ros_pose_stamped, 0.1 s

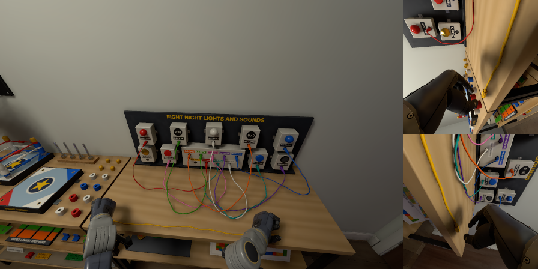R 392 -242 44, 4 -80 -59, 100 -1 8, 7, tips 15 31 125, 15 63 125, 7 43 74, -10 40 66, -21 39 59. L 400 454 43, 6 80 -59, -100 1 -8, 8, tips 15 -30 124, 15 -63 125, 7 -44 74, -10 -40 66, -21 -39 59. Base. Camera 121 8 627, 84 7 -54, 8 -100 0
right_pose: {position: {x: 0.3922, y: -0.2417, z: 0.0443}, orientation: {x: 0.646, y: 0.616, z: -0.295, w: 0.341}}
right_gripper: {position: 0.0073}
right_thumb: {thumb_x: 0.0149, thumb_y: 0.0307, thumb_z: 0.1247}
right_index: {index_x: 0.0154, index_y: 0.0631, index_z: 0.1253}
right_middle: {middle_x: 0.0067, middle_y: 0.0431, middle_z: 0.0739}
right_ring: {ring_x: -0.0100, ring_y: 0.0403, ring_z: 0.0660}
right_little: {little_x: -0.0213, little_y: 0.0392, little_z: 0.0595}
left_pose: {position: {x: 0.4003, y: 0.4539, z: 0.0430}, orientation: {x: -0.639, y: 0.623, z: 0.291, w: 0.345}}
left_gripper: {position: 0.0079}
left_thumb: {thumb_x: 0.0152, thumb_y: -0.0305, thumb_z: 0.1243}
left_index: {index_x: 0.0154, index_y: -0.0629, index_z: 0.1252}
left_middle: {middle_x: 0.0065, middle_y: -0.0438, middle_z: 0.0744}
left_ring: {ring_x: -0.0103, ring_y: -0.0400, ring_z: 0.0657}
left_little: {little_x: -0.0212, little_y: -0.0393, little_z: 0.0593}
base: {forward: 0.0000, left: 0.0000, turn_left: 0.000}

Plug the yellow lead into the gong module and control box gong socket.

right_pose: {position: {x: 0.3920, y: -0.2416, z: 0.0388}, orientation: {x: 0.648, y: 0.614, z: -0.296, w: 0.339}}
right_thumb: {thumb_x: 0.0150, thumb_y: 0.0308, thumb_z: 0.1248}
right_index: {index_x: 0.0149, index_y: 0.0629, index_z: 0.1252}
right_middle: {middle_x: 0.0066, middle_y: 0.0435, middle_z: 0.0731}
right_ring: {ring_x: -0.0100, ring_y: 0.0403, ring_z: 0.0661}
right_little: {little_x: -0.0215, little_y: 0.0396, little_z: 0.0591}
left_pose: {position: {x: 0.4012, y: 0.4542, z: 0.0373}, orientation: {x: -0.639, y: 0.623, z: 0.290, w: 0.345}}
left_gripper: {position: 0.0076}
left_thumb: {thumb_x: 0.0151, thumb_y: -0.0306, thumb_z: 0.1243}
left_index: {index_x: 0.0147, index_y: -0.0622, index_z: 0.1258}
left_middle: {middle_x: 0.0065, middle_y: -0.0438, middle_z: 0.0746}
left_ring: {ring_x: -0.0104, ring_y: -0.0399, ring_z: 0.0658}
left_little: {little_x: -0.0216, little_y: -0.0391, little_z: 0.0594}
